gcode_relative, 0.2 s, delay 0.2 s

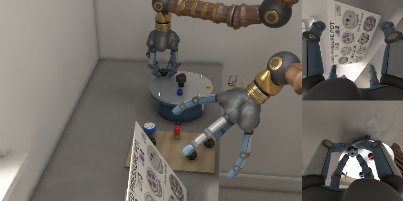R 567 -555 134, 0 0 -100, -68 74 0, 44, tips 0 -32 179, 31 -1 179, 0 32 179, -31 0 178. L 556 149 291, 64 -9 -76, -54 -76 -37, 195, tips 0 110 179, 110 0 179, 0 -110 179, -110 0 179. Base. Camera 810 1203 1078, -9 -85 -52, -99 12 -2

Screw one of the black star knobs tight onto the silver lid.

T1 G91 G1 X0.2 Y0.1 Z-0.9 A-0.1 B-0.4 C-1.3 S33.2
T1 M100 (thumb) 0.0 1.0 0.0
T1 M100 (index) -1.0 0.0 0.0
T1 M100 (middle) 0.0 -1.0 0.0
T1 M100 (ring) 1.0 0.0 0.0
